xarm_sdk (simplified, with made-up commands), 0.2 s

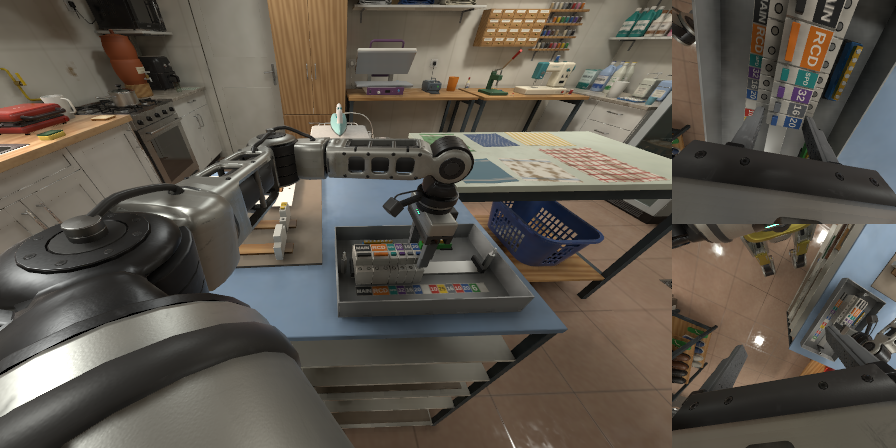R 279 -42 443, 0 0 -100, 0 100 0, 110. L 460 200 72, 1 0 -100, 64 77 1, 54. Base. Head 48 39. Camera 97 64 426, 52 58 -63, 74 -67 0
right.set_servo_cartesian([278.9, -41.8, 443.0, 179.9, 0.0, -180.0])
right.set_gripper_position(850)
left.set_servo_cartesian([460.3, 199.5, 72.1, 179.6, 0.2, 140.2])
left.set_gripper_position(421)
base.move(0.0, 0.0, 0.0)
head.move(48.1, 39.0)

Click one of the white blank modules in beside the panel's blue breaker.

right.set_servo_cartesian([278.8, -41.8, 442.9, 179.9, 0.0, -180.0])
left.set_servo_cartesian([460.4, 199.5, 81.0, 179.7, 0.1, 140.1])
base.move(-0.1, 0.0, 0.0)
head.move(48.1, 38.9)
